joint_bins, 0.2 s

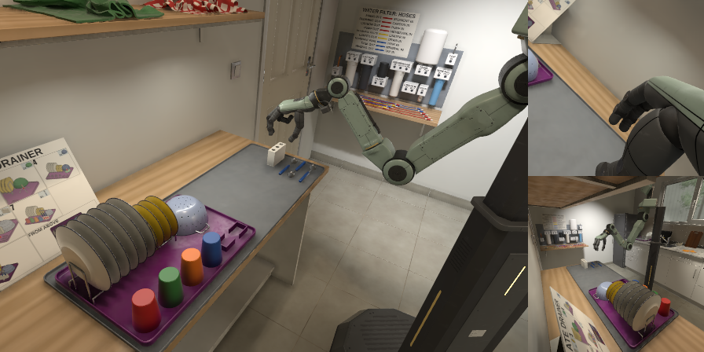R joints -57 27 109 10 -88 -9, 383 569 239, 7 20 -98, 34 92 21, 58, tips 19 18 148, 31 94 150, 9 95 150, -14 49 80. Torso joints 696. Base. Camera -712 765 726, 85 -11 -52, -8 -99 9

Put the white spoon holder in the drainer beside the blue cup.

133 129 124 129 129 126 120 128 130 129 128 127 128 127 127 128 128 128 128 128 128 128 128
